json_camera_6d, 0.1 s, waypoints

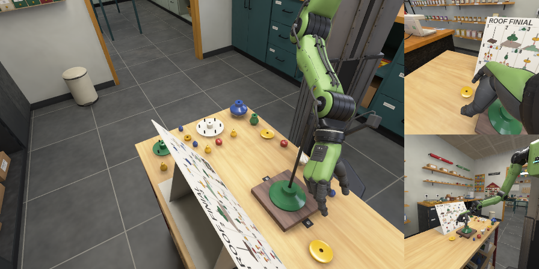R 313 156 539, 41 88 25, -80 47 -36, 46, tips 15 5 125, 15 89 126, 6 44 74, -10 40 66. Camera 1403, -8 -74 -67
{"arm": {"position": [0.313, 0.156, 0.539], "rotation": [0.437, 0.054, -0.898, -0.803, 0.473, -0.362], "gripper": 0.046, "thumb": [0.015, 0.005, 0.125], "index": [0.015, 0.089, 0.126], "middle": [0.006, 0.044, 0.074], "ring": [-0.010, 0.040, 0.066]}}

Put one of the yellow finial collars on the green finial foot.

{"arm": {"position": [0.316, 0.191, 0.571], "rotation": [0.442, 0.052, -0.896, -0.800, 0.473, -0.368], "gripper": 0.047, "thumb": [0.016, 0.005, 0.124], "index": [0.015, 0.089, 0.126], "middle": [0.006, 0.044, 0.074], "ring": [-0.010, 0.040, 0.065]}}
